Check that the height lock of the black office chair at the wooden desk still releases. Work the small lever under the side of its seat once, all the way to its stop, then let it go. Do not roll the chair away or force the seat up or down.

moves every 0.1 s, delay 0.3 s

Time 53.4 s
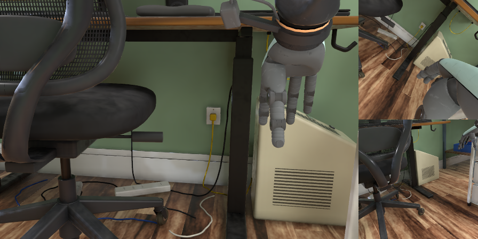C513 R533531364500600500518500598096t515488623i526605624m505606625r484606622l460602603e533401324

hold
Rt507504501i500503499m500501500
Rt537527501i501509496m500509499r500504499
Rt557557487i503525486m500522495r499514495l499505497
Rt548580466i504532477m500538483r497528485l498510493
Rt508585454i503528476m500534480r497530480l496516486
Rt484558466i502514486m500520484l496516484
Rt480528484m500508492r499510491
Rt488509496i500503496r500504495l499505494
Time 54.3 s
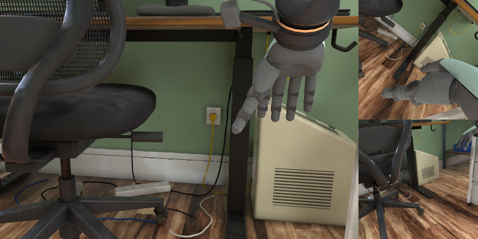C513 R533531364500600500518500598063t580559601i529633608m505640614r482629612l459610598e533401324

Rt492505498
Rr500501499 B502503498
Rt497502499 B508510491
Rt501500499 B517519483
B525528475
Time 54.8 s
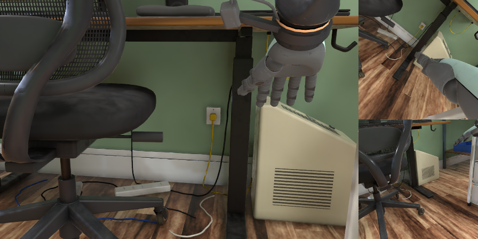C513 R533531364500600500518500598029t558602575i530640601m505653602r480644598l456620588e533401324

Rt501500500 B532536468
Rt499500500 B537542464
B540545461
Rt497501500 B542546459
Rt499501500 B541545459
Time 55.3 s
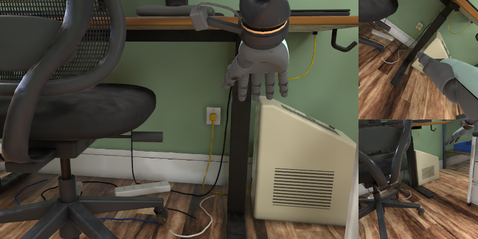C513 R525531382500600500525500597028t557603574i530640601m505653602r480645598l456620589e522401343

Rt499500500 B539542462
Rt502499500 B534538466
Rt500499500 B528532471
Rt500500501 B521524478
Rt499500500 B513515487
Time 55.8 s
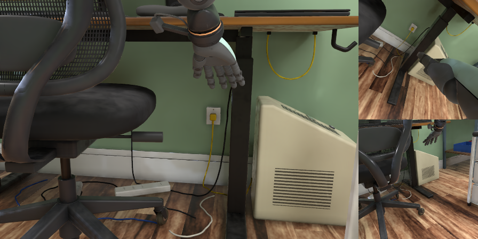C513 R513531423500600500539500592027t555604574i530640601m505653602r480645598l456620589e504401384

B505506495
hold
hold
Rt500501500
hold
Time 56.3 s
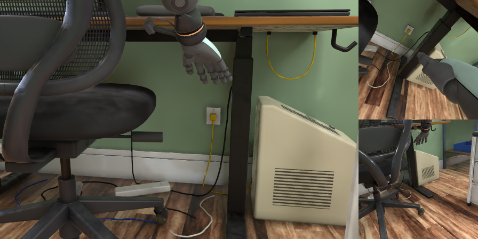C513 R509531443500600500546500589028t555604574i530640601m505653602r480645598l456620589e498401405

hold
hold
R500503500t501499500
R500508500e500508500
R500513500t501500500e499513500
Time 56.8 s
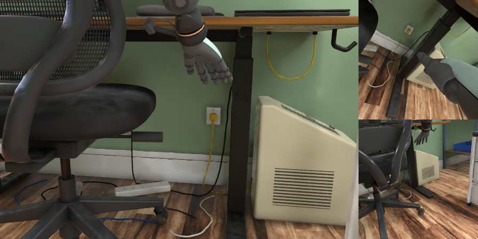C513 R510531442500600500546500589027t555604574i530640601m505653602r480645598l456620588e498401404

R500517500e499517500
R500521500t499500500e501521500
R500526500t499500500e503526500
R500525500i500503496e502525500
R500521500e500521500
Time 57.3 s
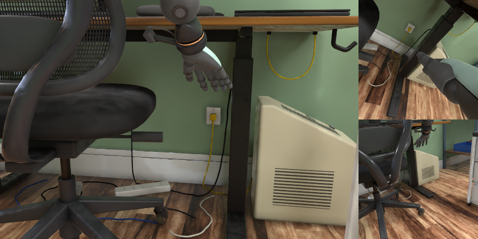C513 R509538442500600500546500589028t556604574i530640601m505653602r480645598l456620588e498409404

R499519500e499519500
R500520500e500520500
R500521500e500521500
R500521500e500521500
R500521500e500521500
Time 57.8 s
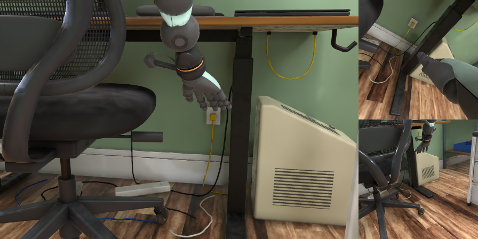C513 R509550442500600500546500589028t555604574i530640601m505653602r480645598l456620588e499420404

R500521500e500520500
R500520500e500520500
R500518500e499518500
R500518500e499518500
R500520500e500520500
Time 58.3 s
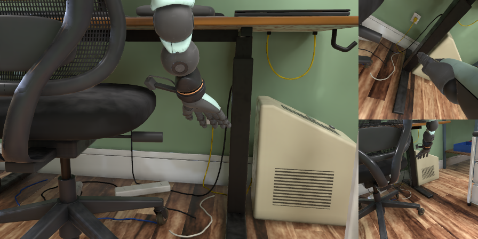C513 R510563442500600500546500589028t555604574i530640601m505653602r480645598l456620588e499434404

R500521500e500521500
R500521500e500521500
R500520500e500520500
R500519500e500519500
R500516500e498516500
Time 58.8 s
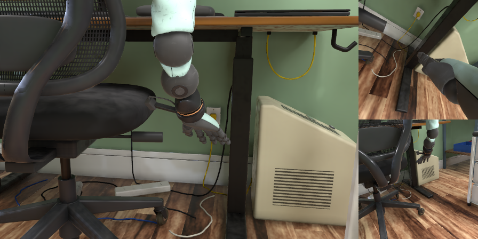C513 R510573442500600500546500589028t555604574i530640601m505653602r480645598l456620588e499443404

R500512500l500502498e496512500
R499506500
R500502500
hold
Rl500500499
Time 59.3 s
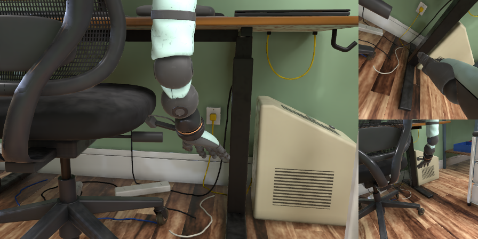C513 R510582442500600500546500589028t555604574i530640601m505653602r480645598l456621587e498452404

hold
hold
R498503504501496499500l500500499
R496505508502491499500l500500499
R495508511503487498500l500500499
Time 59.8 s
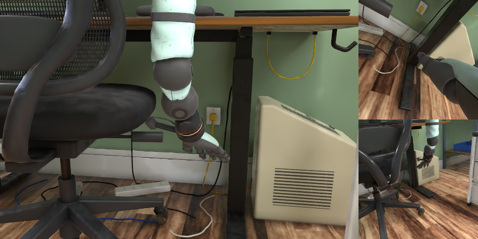C513 R510582442500600500546500589028t555604574i530640601m505653602r480645598l456621587e498452404

R493510514504485497500l499503496
R492511515505484497500
R492510515505483498500
R493510515504483498500
R493511515504483498500
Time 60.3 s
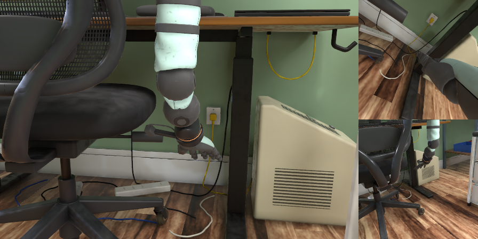C513 R507586447503600505529495596028t555604574i530640601m505653602r480645598l457618590e501458404

R492511516504483498500
R492510515504483498500
R491510516505483498500
R491510516505483499500
R490509516504483499500
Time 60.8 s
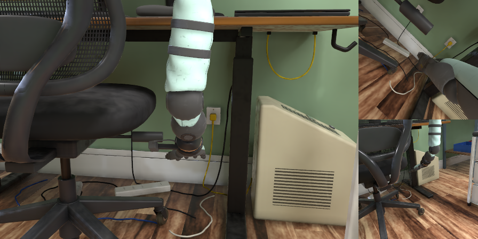C513 R503591456505599514496486599028t555604574i530640601m505653602r480645598l456620589e510468406

R488507517504483499500
R484504519504483501500
R482503519504484501500
R480501519503487501500
R480499516501491502500
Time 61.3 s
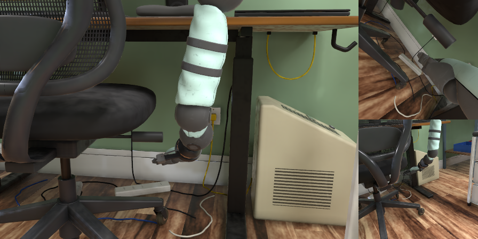C513 R497596465503597523463479591028t555604574i530640601m505653602r480645598l456620588e519477412

R484494512500495501500
R489489508500498501500
R493484504501499502500
R497476503504499502500r500501499
R496464505506499503500
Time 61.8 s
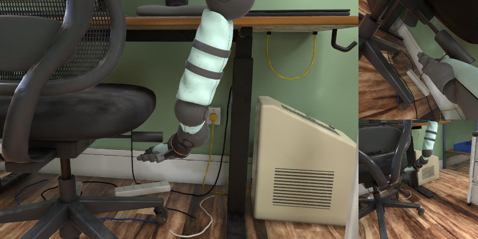C513 R487596475496596528445475580028t555604574i530640601m505653602r480645598l456620588e524478421

R496456505506499504500
R496455505506499504500r500500499
R496459505506500503500
R496469504504500502500r500502497
R496479503503500501500r500504495
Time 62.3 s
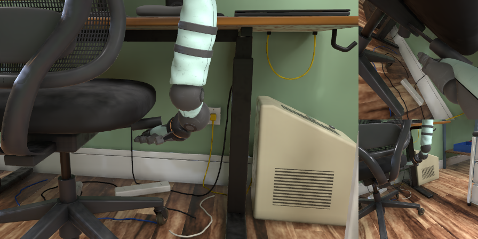C513 R485581476491594533445467577027t555604574i530640601m505651604r480644599l456620588e512466424

R497487503m500503496
Rm500504496r499505493
Rm500505494
Rm500504495
R496492504m500504494
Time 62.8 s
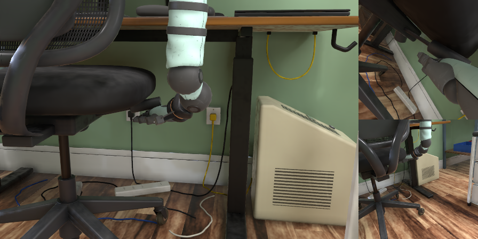C513 R485570477488592536445464575026t555604574i530641601m505649607r480641602l456620588e505457424

R497499503504500501500m500503496
R497509503m500502497r499511488
R498519500r499510488
R499526498m500501498r499507491
R504528495m500503497r499506492
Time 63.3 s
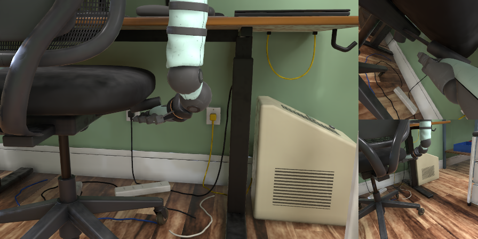C513 R484570478487592537446462575028t555604574i530641600m505653603r481639603l456620588e506458424

R513526490r500504495
R529516482r500503496
R542507475r500500501
R543504474m500502497r501496506
R539503477r501495507
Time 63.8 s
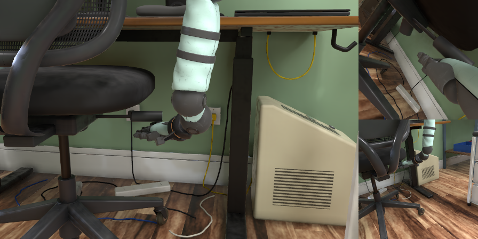C513 R487583476487591539446460574028t555604574i530641600m505653603r479650590l456620588e517473419

R532502482
R524501487m500501498r500498502
R512500493m500502497l500500499
R504501498
Rm500503496
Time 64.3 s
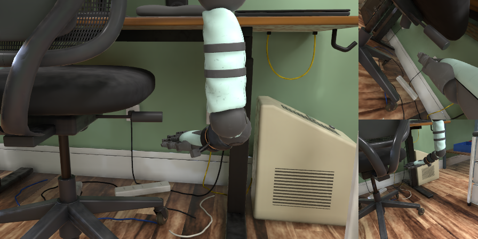C513 R506584465487591539446460574027t555604574i530641600m505652604r480646596l456621587e519477410

Rl499503496
hold
hold
hold
R500500499
hold
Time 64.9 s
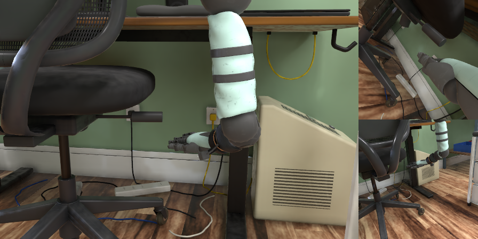C513 R509584463487591539446460574027t555604574i530641600m505651605r480645597l456620588e521479408

hold
hold
hold
hold
hold
Ri500502497
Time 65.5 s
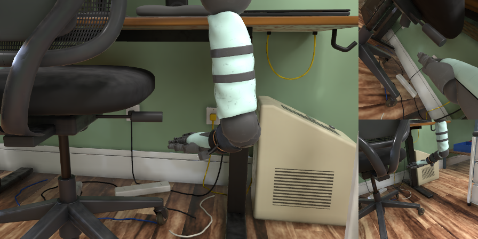C513 R509584463487591539446461574027t555604574i530641600m505651605r480645597l456620588e521479408

hold
hold
hold
hold
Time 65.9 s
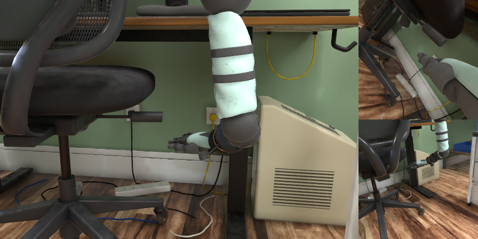C513 R509584463487591539446461574027t555604574i530641600m505651605r480645597l456620588e521479408

hold
hold
hold
hold
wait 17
Rl500500499
done
